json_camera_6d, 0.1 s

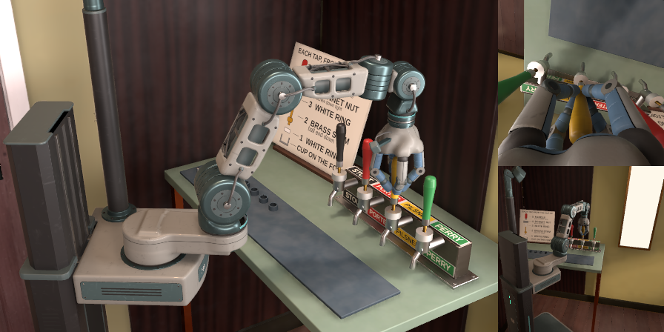R 343 45 1653, 2 88 47, 0 -47 89, 11, tips 0 -15 156, 15 0 156, 0 15 157, -15 0 156. Base. Camera 1011, -2 -89 -46
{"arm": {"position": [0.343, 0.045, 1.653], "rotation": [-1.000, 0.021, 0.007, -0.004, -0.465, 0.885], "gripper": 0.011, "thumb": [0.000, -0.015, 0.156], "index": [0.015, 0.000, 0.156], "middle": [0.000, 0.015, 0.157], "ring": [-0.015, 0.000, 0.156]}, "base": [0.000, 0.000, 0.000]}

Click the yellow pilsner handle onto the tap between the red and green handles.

{"arm": {"position": [0.343, 0.044, 1.652], "rotation": [-1.000, 0.021, 0.007, -0.004, -0.465, 0.885], "gripper": 0.017, "thumb": [0.000, -0.019, 0.156], "index": [0.019, 0.000, 0.156], "middle": [0.000, 0.019, 0.157], "ring": [-0.019, 0.000, 0.156]}, "base": [0.000, 0.000, 0.000]}
